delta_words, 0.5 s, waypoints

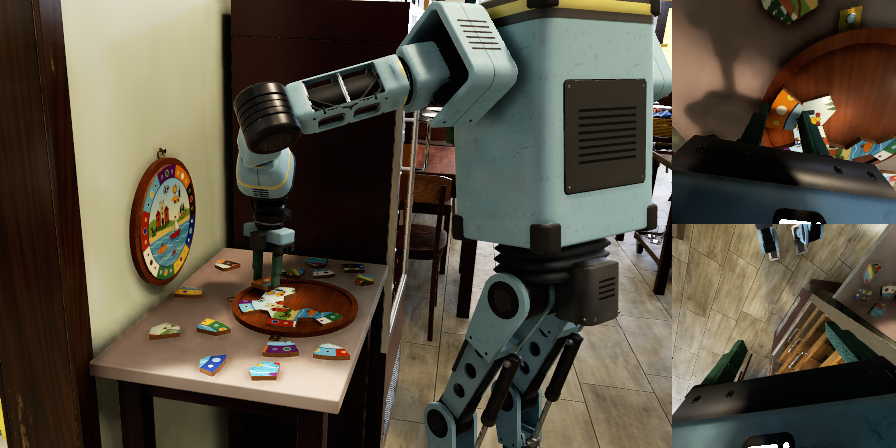R 344 239 1544, 0 100 0, -85 0 -53, 110. L -138 533 1281, -4 100 -6, 82 0 -58, 41. Base. Camera 569, 1 30 95, 100 -4 0

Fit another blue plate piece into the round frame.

R right 0 L right 2 down 6 near 1 tipaway 0 close 3
